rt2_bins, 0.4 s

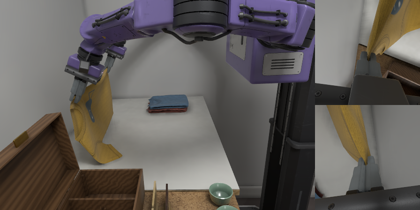R 651 -203 1064, 46 0 -89, 89 0 46, 4. L 654 182 1064, 46 -1 -89, -89 1 -46, 4. Base. Camera 364 848 1289, 6 -93 -36, -100 -4 -5

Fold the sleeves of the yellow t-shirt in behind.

0 144 127 161 128 108 128 244 144 128 162 128 108 128 244 128 128 128
